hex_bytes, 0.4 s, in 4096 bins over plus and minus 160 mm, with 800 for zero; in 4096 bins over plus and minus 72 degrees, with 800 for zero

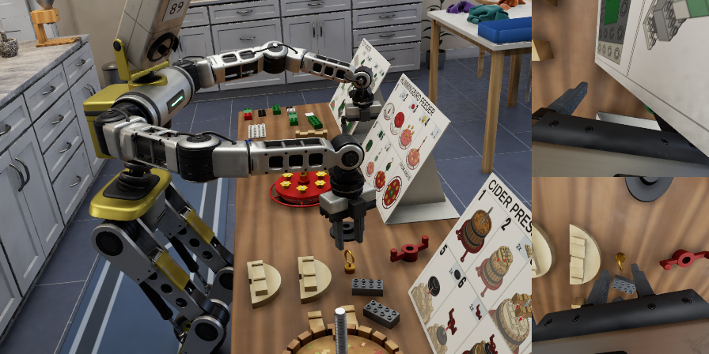R 118 642 957, 0 100 0, 90 0 44, 38. L 259 690 1620, 0 100 0, 100 0 -1, 110. Base. Camera 1506, -4 44 90, 100 10 0

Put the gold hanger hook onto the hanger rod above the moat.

800800800800800800A717FD7FD876800800800000800800800
